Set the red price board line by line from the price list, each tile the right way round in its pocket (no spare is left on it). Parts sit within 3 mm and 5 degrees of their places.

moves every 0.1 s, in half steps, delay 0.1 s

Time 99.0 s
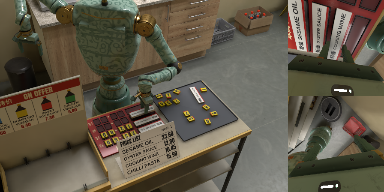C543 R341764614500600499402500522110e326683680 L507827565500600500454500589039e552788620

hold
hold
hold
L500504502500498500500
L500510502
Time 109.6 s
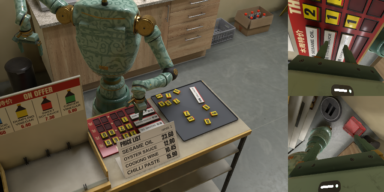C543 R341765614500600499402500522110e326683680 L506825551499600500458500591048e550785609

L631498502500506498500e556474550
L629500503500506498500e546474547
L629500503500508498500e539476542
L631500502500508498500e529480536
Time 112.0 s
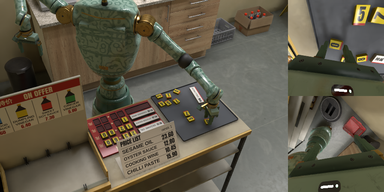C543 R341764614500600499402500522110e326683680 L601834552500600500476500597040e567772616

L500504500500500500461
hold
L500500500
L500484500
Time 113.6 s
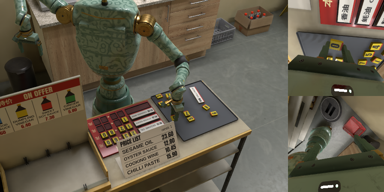C543 R341764614500600499402500522110e326683680 L544825549501600499466501594039e561779619

L370500492502494502500e464520457
L370500492500494502500e456522454
L372500495500492502500e448524453
L372498493500492502500e440524449
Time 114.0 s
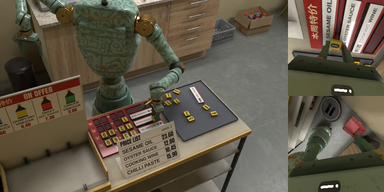C543 R341764614500600499402500522110e326683680 L516825548500600500461500592039e552784609

L372498493500494502500e432522448
L372500493500494502500e424520449
L374500493500494500500e417518454
L382498494498494500500e417514458
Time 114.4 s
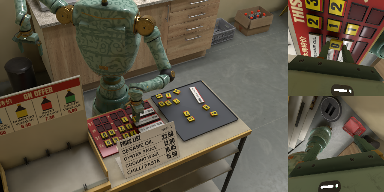C543 R341764614500600499402500522110e326683680 L485825546501600500456500590039e535788598

L392498495498494502500e422508467
L418502497500496502500e438506479
L448504499
L476510499
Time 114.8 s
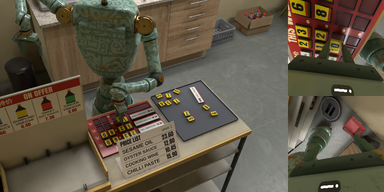C543 R341765614500600499402500522110e326683680 L470825545500600500454500589039e522789592

L494514501
L500514502500498500500
L502510500
hold
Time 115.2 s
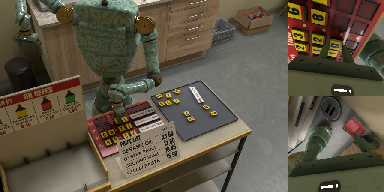C543 R341764614500600499402500522110e326683680 L469828545500600500453500589039e520790593

hold
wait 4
L500498502
hold
hold
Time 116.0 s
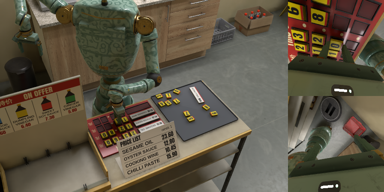C543 R341764614500600499402500522110e326683680 L469828545500600500454500589039e521790593

hold
L500504498
L500510498500502500500
L500514500
L500514500
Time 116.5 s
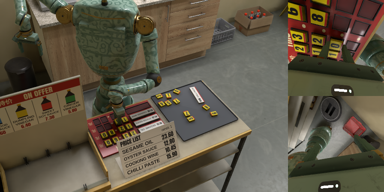C543 R341764614500600499402500522110e326683680 L469830545500600500454500589039e520791594

L502510500
L502506502500500502510
L502502500500500500505
hold
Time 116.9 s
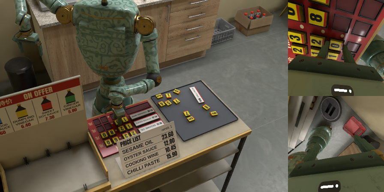C543 R341764614500600499402500522110e326683680 L469832545500600500454500589044e520791595

hold
L500496502
L500484502
L504472501
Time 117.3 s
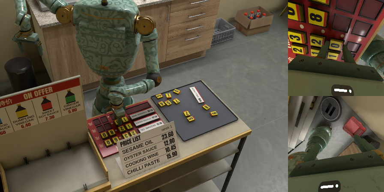C543 R341764614500600499402500522110e326683680 L469830545500600500454500589044e521791594

L524474503e520496503
L551484509500498500504e540500516
L584494518500496500500
L608500523500496500500
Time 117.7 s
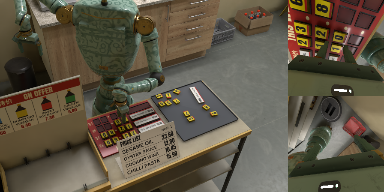C543 R341765614500600499402500522110e326683680 L480827547500600500453500588048e530790597

L621500533500496500500e597486558
L624500541500496500500e595482570
L622500551500494500500e594474579
L617500562e589468589
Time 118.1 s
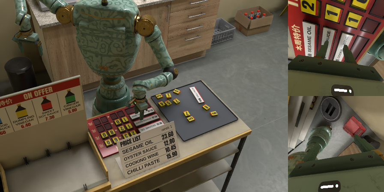C543 R341765614500600499402500522110e326683680 L506827556499600499450501587048e551786612

L609500577502496498500e579462602
L599500588502494498500e565458612
L582500596e546460619
L566502596500496500500e526468621
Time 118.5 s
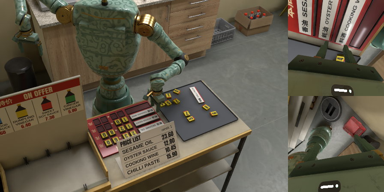C543 R341764614500600499402500522110e326683680 L527827574500600499447500585048e565778636

L545502581e506478602
L530504561502496498500e496486574
L514504532
L505502511
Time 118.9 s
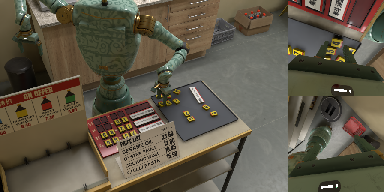C543 R341764614500600499402500522110e326683680 L534827587500600499445500584048e565774652

hold
hold
L500518502
L498534502
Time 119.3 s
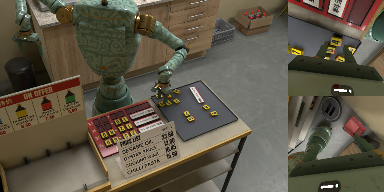C543 R341764614500600499402500522110e326683680 L534830587500600500445500584048e564775653

L498534502
L500526502500500500460
L502514500500500500460
L500504500500500500461
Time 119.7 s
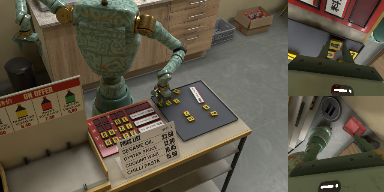C543 R341764614500600499402500522110e326683680 L534834587500600500445500584039e562777654

hold
L500502500
L500486500
L498466498e513490492
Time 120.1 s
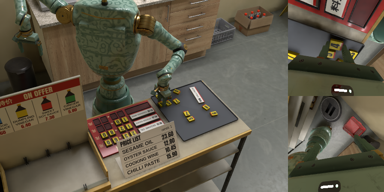C543 R341765614500600499402500522110e326683680 L534833587500600500445500584039e563776653

L480458487
L457464474500502500500
L431476456
L411488441500502502500e485528389
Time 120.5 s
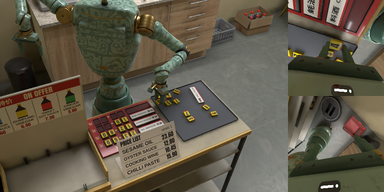C543 R341764614500600499402500522110e326683680 L525825582501600500446500584039e566776641

L398496434500504502500e457544383
L390498433500504502500e435546384
L386498432500504502500e420542390
L386498430498504502500e409538401
